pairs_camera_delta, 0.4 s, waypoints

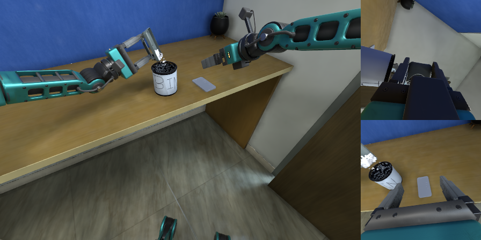R 127 -208 552, -44 -9 89, 84 -38 38, 94. L -122 -253 551, 73 -63 27, -36 -69 -63, 59. Camera 373, 0 -70 -71

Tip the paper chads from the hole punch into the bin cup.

R: rotation rx=+0.0 ry=+0.0 rz=-0.1 | L: position x=+12 y=+0 z=-5 rotation rx=+2.0 ry=-13.8 rz=+11.0 grip=-9
